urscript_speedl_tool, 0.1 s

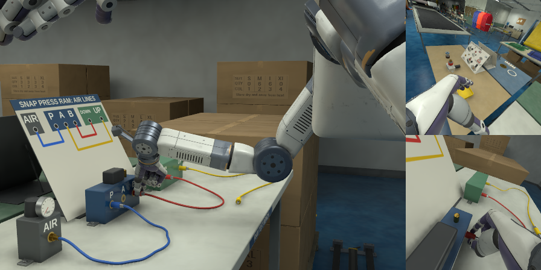R -187 335 1172, -36 93 12, 35 1 94, 2, tips 13 36 123, 15 62 127, 7 45 62, -11 44 55, -22 42 50. L -135 -57 384, -55 68 49, 59 -9 80, 96, tips 15 12 123, 21 -106 124, 4 -106 125, -13 -107 122, -28 -104 102. Base. Camera 387, 0 14 99, 100 0 0

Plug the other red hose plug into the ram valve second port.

speedl(in_tool([-0.001, 0.014, -0.031, 0.00, 0.00, 0.00]), a=5) # right
rq_move(232) # right
set_thumb([0.002, -0.021, 0.002]) # right
set_index([-0.010, 0.036, -0.008]) # right
set_middle([0.000, -0.005, 0.017]) # right
set_ring([0.000, 0.000, 0.000]) # right
set_little([0.002, -0.010, 0.007]) # right
speedl(in_tool([0.000, 0.000, 0.000, 0.00, 0.00, 0.00]), a=5) # left
rq_move(0) # left
set_thumb([0.000, 0.000, 0.000]) # left
set_index([0.000, 0.000, 0.000]) # left
set_middle([0.000, 0.000, 0.000]) # left
set_ring([0.000, 0.000, 0.000]) # left
set_little([0.000, 0.000, 0.000]) # left
set_base([0.000, 0.000, 0.00])
